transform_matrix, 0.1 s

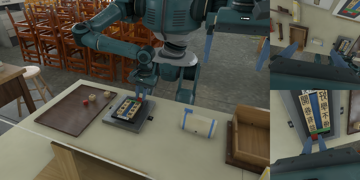R 342 -27 61, 0 -12 -99, 0 -99 12, 21. L 482 282 346, 0 0 -100, 0 -100 0, 110. Base. Camera 967 240 538, -76 -36 -54, -42 91 -2
right matrix: 1.000 0.000 -0.004 0.342 0.000 -0.993 -0.116 -0.027 -0.004 0.116 -0.993 0.061; gripper: 0.021
left matrix: 1.000 0.000 0.000 0.482 0.000 -1.000 0.000 0.282 0.000 0.000 -1.000 0.346; gripper: 0.110
base: 0.000 0.000 0.000

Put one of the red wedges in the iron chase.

right matrix: 1.000 0.000 -0.004 0.342 -0.001 -0.993 -0.116 -0.026 -0.003 0.116 -0.993 0.060; gripper: 0.011
